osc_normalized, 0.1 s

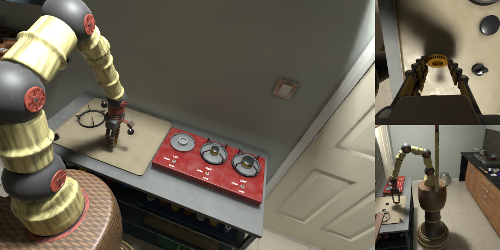R 477 87 63, 1 17 -99, 100 0 1, 50. Base. Camera -166 -377 912, 72 11 -68, 28 -95 14

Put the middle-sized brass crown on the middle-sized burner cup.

[0.000, 0.006, 0.002, -0.069, 0.001, 0.000, 0.38, 0.000, 0.000, 0.000]
